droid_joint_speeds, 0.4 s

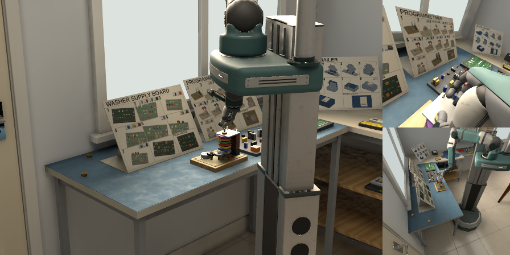R joints 103 76 107 -48 36, -24 -504 940, 30 -30 -91, -66 -75 3, 16, tips 17 25 107, 18 69 107, 6 44 74. Torso joints 943. Base. Camera 556 1599 1625, -20 -93 -31, -98 21 -1

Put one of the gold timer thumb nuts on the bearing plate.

[0.00, 0.00, 0.00, 0.00, 0.00, 0.42, 0.000, -0.076, 0.045, -0.005, 0.079, 0.044, 0.000, 0.000, 0.000, 0.000, 0.000, 0.000, 0.000]
